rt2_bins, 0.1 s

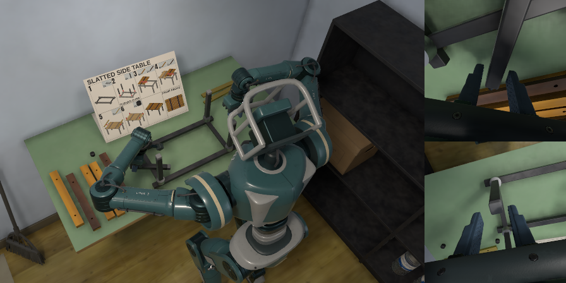R 341 -119 266, 0 0 -100, 2 100 0, 36. L 468 278 56, 11 17 -98, -84 54 0, 33. Base. Camera -361 558 1416, 45 -37 -81, -55 -83 7

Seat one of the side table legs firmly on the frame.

0 128 128 128 128 128 128 171 128 128 128 128 128 128 255 128 128 128
